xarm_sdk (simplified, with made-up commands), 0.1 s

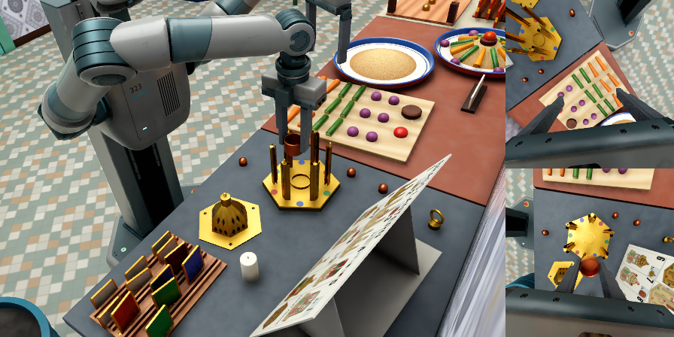R 612 23 186, 0 0 -100, 99 11 -1, 44. L 481 340 241, 0 0 -100, -94 34 0, 128. Base. Camera 1076 -572 794, -53 52 -67, 75 66 -8
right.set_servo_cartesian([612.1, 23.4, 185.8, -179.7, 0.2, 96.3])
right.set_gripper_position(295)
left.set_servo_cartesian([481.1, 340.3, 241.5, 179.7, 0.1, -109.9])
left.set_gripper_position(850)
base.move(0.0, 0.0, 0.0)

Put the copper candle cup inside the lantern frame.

right.set_servo_cartesian([595.5, 67.2, 181.9, -180.1, 0.1, 90.3])
right.set_gripper_position(228)
left.set_servo_cartesian([481.2, 340.2, 241.4, 179.7, 0.1, -109.9])
base.move(-0.1, 0.1, 0.0)
